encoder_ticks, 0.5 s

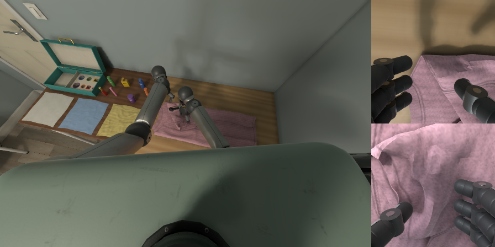R joints 12 -6 -25 85 -2 -99 16, 491 -30 54, -1 0 -100, 98 21 -1, 44, tips 0 -32 145, 23 31 147, 0 30 146, -23 31 147. L joints 32 -10 -15 58 31 -91 62, 625 98 68, 0 -1 -100, -26 -97 1, 45, tips 0 33 144, 23 -31 146, 0 -31 146, -23 -31 146. Torso joints 864. Base. Head -4 66. Camera 115 -4 787, 40 -3 -91, -7 -100 0
2179,1980,1767,3019,2023,924,2226,44,0,-32,145,23,31,147,0,30,146,-23,31,147,2416,1938,1875,2703,2401,1012,2754,45,0,33,144,23,-31,146,0,-31,146,-23,-31,146,864,0,0,2048,2002,2798

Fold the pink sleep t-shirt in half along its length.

2167,1993,1757,3005,2025,971,2232,44,0,-32,145,23,30,147,0,30,146,-23,30,147,2416,1938,1875,2703,2401,1012,2754,46,0,32,144,23,-31,146,0,-31,146,-23,-31,146,864,0,0,2048,2001,2798
